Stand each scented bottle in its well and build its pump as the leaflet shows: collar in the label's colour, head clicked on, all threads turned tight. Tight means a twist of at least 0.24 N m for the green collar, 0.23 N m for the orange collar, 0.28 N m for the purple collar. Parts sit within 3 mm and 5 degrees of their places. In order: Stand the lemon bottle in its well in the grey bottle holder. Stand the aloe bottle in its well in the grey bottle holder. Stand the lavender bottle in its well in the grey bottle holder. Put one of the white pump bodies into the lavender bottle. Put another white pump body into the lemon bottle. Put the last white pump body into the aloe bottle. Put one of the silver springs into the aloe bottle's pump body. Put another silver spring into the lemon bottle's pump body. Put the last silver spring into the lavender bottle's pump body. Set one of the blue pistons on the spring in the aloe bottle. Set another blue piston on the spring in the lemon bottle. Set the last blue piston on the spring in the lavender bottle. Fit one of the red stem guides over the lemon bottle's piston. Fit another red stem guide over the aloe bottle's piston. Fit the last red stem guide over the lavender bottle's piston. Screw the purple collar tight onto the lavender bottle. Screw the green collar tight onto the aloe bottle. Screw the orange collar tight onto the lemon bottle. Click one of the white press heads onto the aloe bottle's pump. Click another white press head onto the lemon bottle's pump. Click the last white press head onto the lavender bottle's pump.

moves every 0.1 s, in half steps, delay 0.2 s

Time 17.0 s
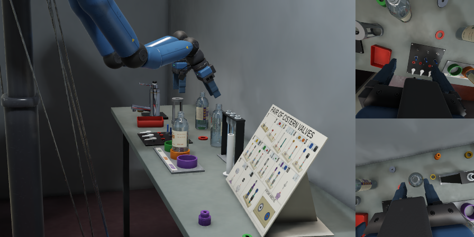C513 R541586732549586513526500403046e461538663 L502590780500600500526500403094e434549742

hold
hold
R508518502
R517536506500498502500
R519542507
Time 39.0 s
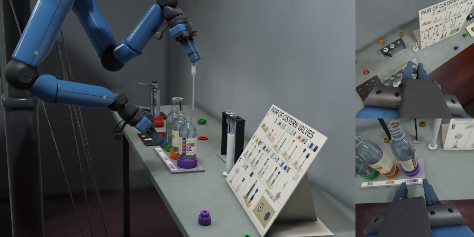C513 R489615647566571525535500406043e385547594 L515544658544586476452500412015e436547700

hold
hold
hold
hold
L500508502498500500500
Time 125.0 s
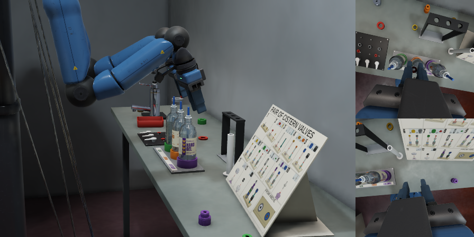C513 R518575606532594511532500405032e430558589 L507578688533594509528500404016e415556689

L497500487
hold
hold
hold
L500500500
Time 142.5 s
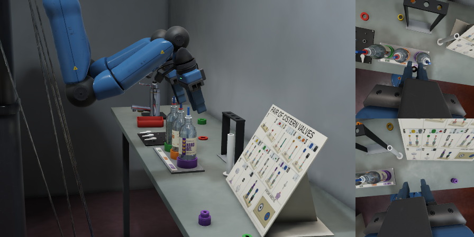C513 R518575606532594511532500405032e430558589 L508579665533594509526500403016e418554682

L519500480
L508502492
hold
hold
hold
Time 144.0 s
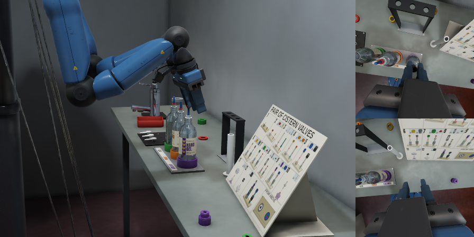C513 R518575606532594511532500405032e430558589 L513583659533594509526500403016e422552680

L500518500
L500536500
L500536500
L498524500
L498512500
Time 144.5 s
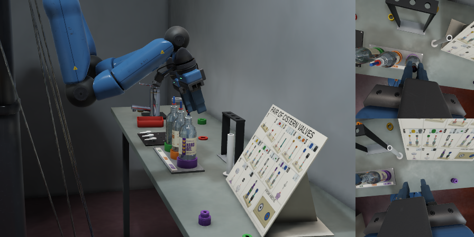C513 R518575606532594511532500405032e430559589 L513589659533594509526500403016e421553680

L500502500500500500514
hold
hold
hold
hold
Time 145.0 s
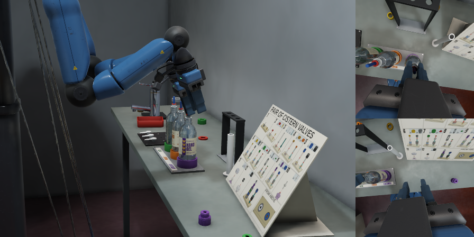C513 R518575606532594511532500405032e430558589 L513590659533594509526500403021e420553680

hold
L500496500
L500480500
L498460500500500498500
L489438501501500496500
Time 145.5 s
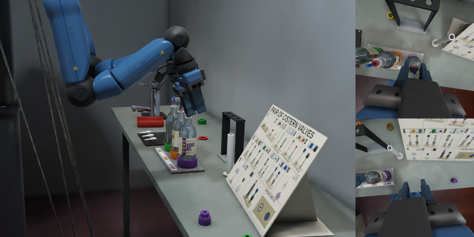C513 R518575606532594511532500405032e430559589 L513589660533594509526500403030e421553680

L478424505502500492500
L463432517503502486500
L448452532504504483500
L442486549507504481500
L443516562505502481500
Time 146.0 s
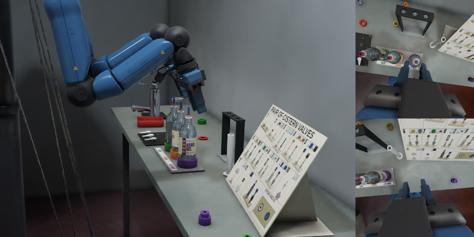C513 R518576606532594511532500405032e430559589 L505572663542590510524499403030e414556682

L447540569505502481500
L451554570504502483500
R500500500 L454560569504502484500
L454560569504502484500
L454562569504502484500
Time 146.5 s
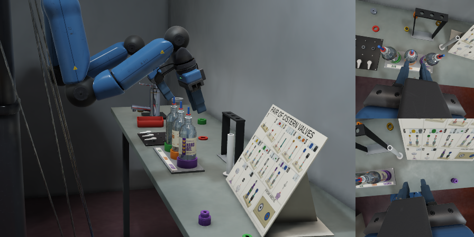C513 R518575606532594511532500405032e430558589 L491582682557581512522499402030e384559692

L452560566503502486500
L455554563505502487500
L461548556505502487500
L473534541502500490500
L483520525501500494500
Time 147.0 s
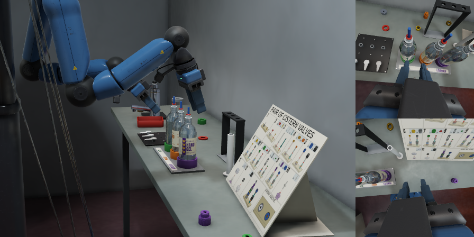C513 R518575606532594511532500405032e430559589 L479598699567573514519500402030e360555691

L493510511
hold
hold
hold
B500497500
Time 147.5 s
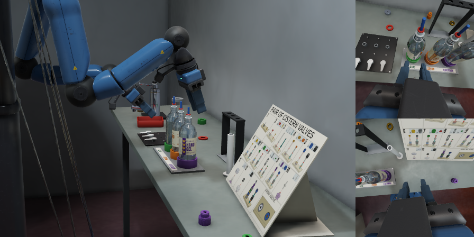C513 R518576606532594511532500405032e430559589 L477601703569571514519500402030e357553689

B500490500
B500479500
B500468500
B500459500
L502498490 B500453500
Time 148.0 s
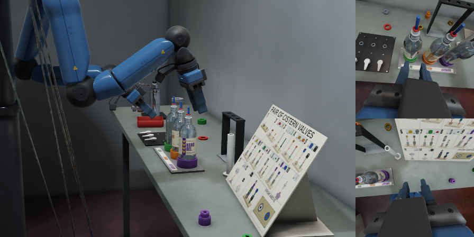C513 R520575599532594510532499405032e432559581 L479601696569571514519500402030e359553681

B500450500
B500450500
B500452500
B500456500
B500462500
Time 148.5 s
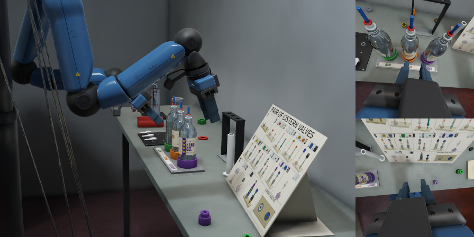C513 R528576571532594511532500405032e439559555 L486601668569571514519501402030e366553655

B500470500
B500480500
B500490500
hold
hold
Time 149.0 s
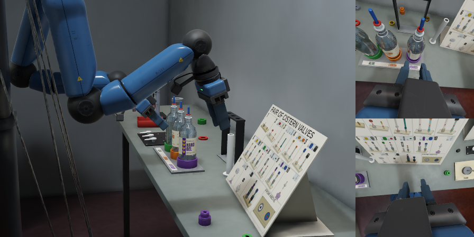C513 R532576556532594511532500405032e443559541 L490601653569571515520501402030e370553641

hold
hold
hold
hold
hold
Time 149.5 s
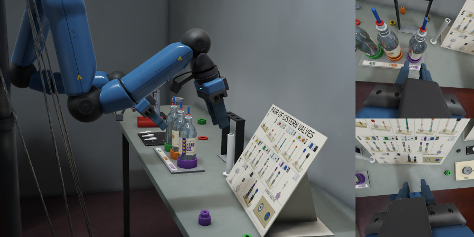C513 R531575558532594511532500405032e443559541 L490601655569571514519500402030e369553641

hold
hold
R493512496498494501514
R487530484497488505500
R482552473494482509500
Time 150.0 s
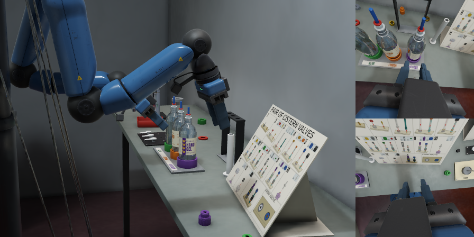C513 R531577557531594511534499406032e442559541 L490601655569571514519500402030e370553641

R478568465491476510500
R478578464491472512500
R477582467490470514500
R480584474490470514500
R483584479488470514500
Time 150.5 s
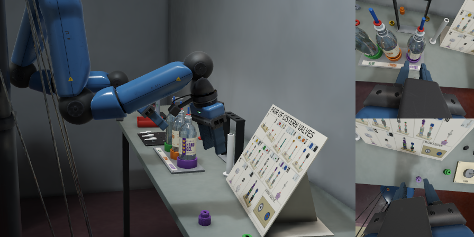C513 R525595549518598509555498417046e437559539 L490601655569571514519501402030e370553641

R486586482488470514500
R489584485491472512500
R492580490491474510500
R495570495491476510500
R497552497494482509500
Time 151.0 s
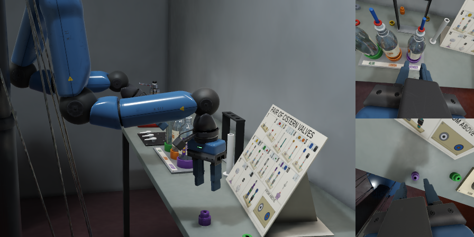C513 R522619544504600503576499435046e439559539 L490601655569571514519500402030e370553641

R498532500495488505500
R498514500
hold
hold
hold
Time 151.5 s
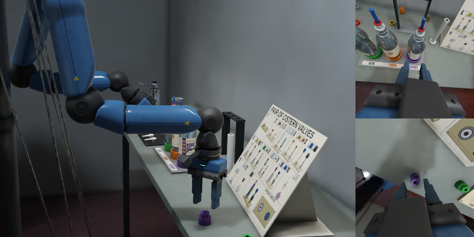C513 R521627544500600499582500443046e442559540 L490601655569571514519500402030e370553641

hold
R500514498
R499530498
R499542498502500500500
R499548498
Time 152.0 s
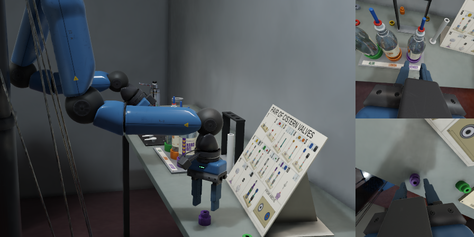C513 R521631544500600500582500443046e442559540 L490601655569571514519500402030e370553641

R499538498
R500524500
R500510500
R500502500
hold
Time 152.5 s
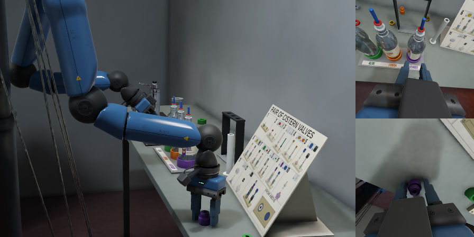C513 R521639543499600500582501443046e444558540 L490601655569571514519500402030e370553641

R500500500500500498481
hold
hold
hold
hold
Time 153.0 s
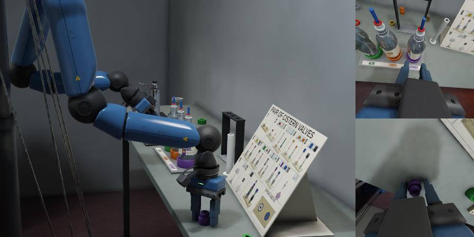C513 R521639543500600501582500443046e444558540 L490601655569571514519500402030e370553641

hold
R500496502 L500502500500498498540
R500482502500496500492 L507510498502494490540
R499466506500490500500 L516520494507490481540
R498450516500484500500 L517526492508486475540
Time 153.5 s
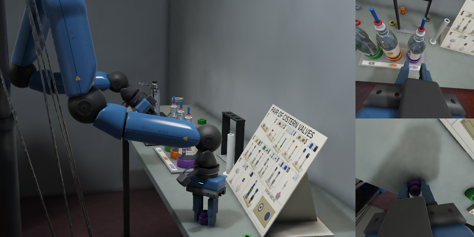C513 R521638543500600501583500444033e443559540 L491602655571568516522501402030e369553642

R496440524500480502500 L516526494509486473540
R496444530500476502500 L514528495509486473527
R497454534500474500500 L511532497507486473500
R498462541500472500500 L509532496507486473500
R495468550500470500500 L506528500506488475500
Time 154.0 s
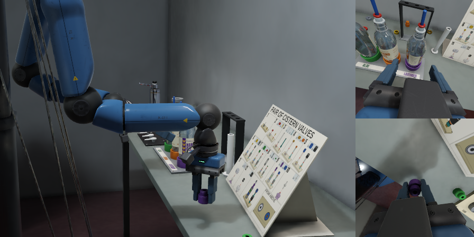C513 R520624550500600500592500462033e441559540 L495610653582548531534502406084e373554649

R494468563502466500500 L504518501505490479500
R493466575502464500500 L502508500
R492464580500464500500
R491464584500464500500 L500500502
R491464584502466500500
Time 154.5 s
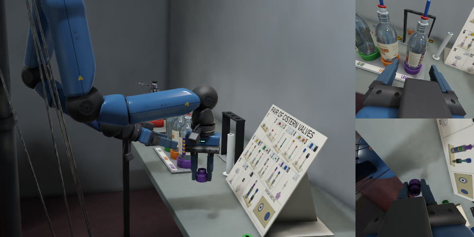C513 R519614568500600500600500493033e442559543 L496615653586534538541500409084e378556650

R493462585502466500500
R493462583500464500500
R493464583500464500500
R491464582502464500500
R491462584502464500500
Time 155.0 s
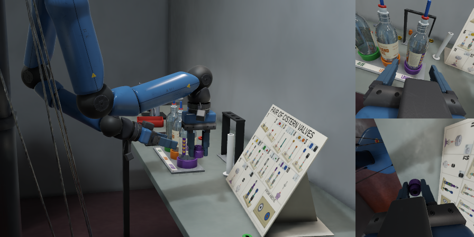C513 R516604592501600500596500527033e449557550 L496615653586535538541500409084e378556650

R491462584500466500500
R493464583500466500500
R493464583500464500500
R493462583502464500500
R491462582502464500500
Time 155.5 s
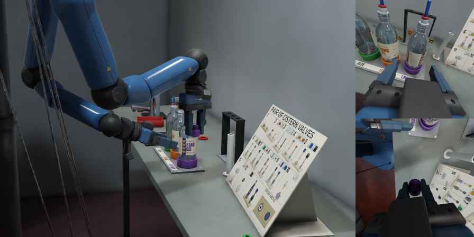C513 R514594615501600500582500558033e456552563 L496615653586535538541500409084e378556650

R491462584500464500500
R491462584500466500500
R493462583500466500500
R493464583500464500500
R492464580502464500500
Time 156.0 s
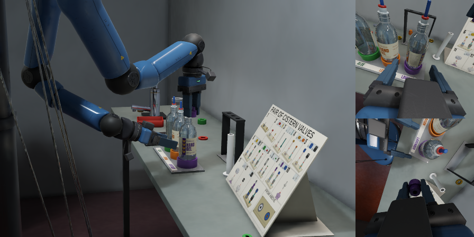C513 R512584638500600500558500582033e463544578 L496615653586535538541500409084e378556650

R491468574502466500500
R494482563500470500500
R496494547500476500500
R497504528502482499500
R499506512502490499500
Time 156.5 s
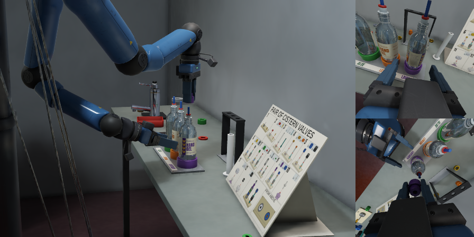C513 R511577657500600500530500595033e466533592 L496615653586535538541500409084e378556650

hold
R500500500
hold
hold
hold
